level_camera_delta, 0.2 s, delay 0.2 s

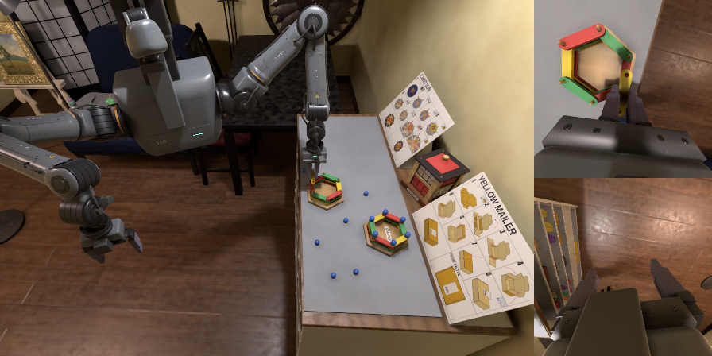R -449 732 384, 0 100 0, -96 0 -28, 94. L 157 906 818, 0 98 -21, -100 0 2, 17. Base. Camera 1011, -3 75 66, 100 4 0

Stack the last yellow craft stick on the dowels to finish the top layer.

R501501502500500500500 L501500502500500500483 B525491500
